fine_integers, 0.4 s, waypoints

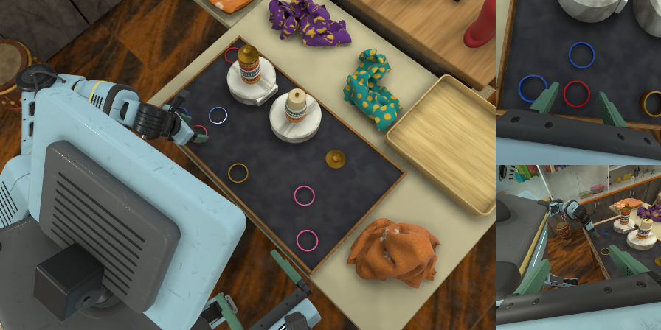R 304 -128 356, -3 92 -40, 100 2 -3, 110. L 402 319 52, 41 3 -91, 6 -100 0, 72. Base. Camera 353 -151 1004, 11 29 -95, 80 -59 -9
30420,-12754,35584,-14959,-14918,-9444,11000,40232,31927,5172,-30576,-947,-6506,7190,0,0,0

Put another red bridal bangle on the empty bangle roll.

30421,-12752,35582,-14959,-14917,-9443,11000,40211,31892,2430,-30574,-945,-6508,7190,-2,-2,0
